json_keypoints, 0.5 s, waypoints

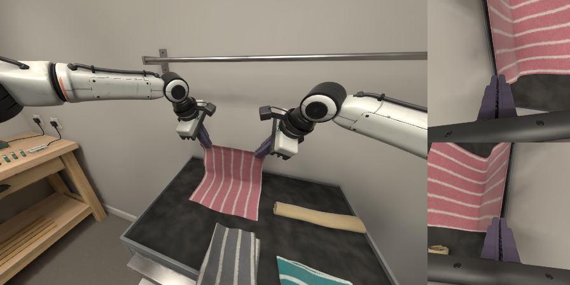R 609 -20 1130, 49 34 -81, 87 -6 50, 2. L 625 172 1132, 48 -18 -86, -86 7 -50, 2. Base. Head 15 28. Camera 159 24 1399, 85 23 -47, 26 -97 0
{"right": {"points": [550.7, -60.0, 1227.0, 599.7, -19.0, 1124.8, 618.7, -20.4, 1135.7]}, "left": {"points": [566.9, 194.1, 1235.3, 615.5, 173.2, 1127.0, 634.4, 171.7, 1138.0]}, "base": [0.0, 0.0, 0.000], "head": [0.263, 0.488]}

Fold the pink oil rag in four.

{"right": {"points": [512.5, -57.1, 1182.9, 558.0, -16.0, 1079.1, 578.2, -17.5, 1089.9]}, "left": {"points": [528.8, 197.8, 1191.7, 573.3, 177.2, 1081.6, 593.4, 175.7, 1092.4]}, "base": [0.0, -0.1, 0.000]}
